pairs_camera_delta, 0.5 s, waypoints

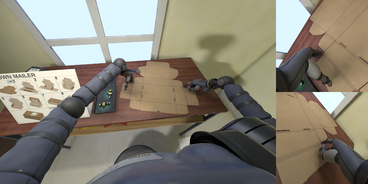R 404 -6 721, 0 58 81, -47 -72 51, 0, tips 33 78 94, 28 111 121, 5 40 64, -10 37 58, -22 37 54. L -72 -58 732, -9 77 63, -30 59 -75, 96, tips 15 12 123, 21 -106 124, 3 -109 124, -13 -107 122, -28 -104 102. Base. Head -16 54. Camera 1408, 0 -59 -81

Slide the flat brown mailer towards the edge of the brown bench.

R: position x=+5 y=+19 z=-8 rotation rx=+1.3 ry=-6.7 rz=-7.2 thumb thumb_x=+0 thumb_y=+0 thumb_z=+0 index index_x=+1 index_y=-4 index_z=+1 middle middle_x=+0 middle_y=+0 middle_z=+0 ring ring_x=+0 ring_y=+0 ring_z=+0 little little_x=+1 little_y=+0 little_z=+0 | L: position x=+0 y=+49 z=-35 rotation rx=-0.5 ry=-0.1 rz=-0.5 thumb thumb_x=+0 thumb_y=+0 thumb_z=+0 index index_x=+0 index_y=+0 index_z=+0 middle middle_x=+1 middle_y=+4 middle_z=+2 | base forward=+0 left=+0 turn_left=+0.0
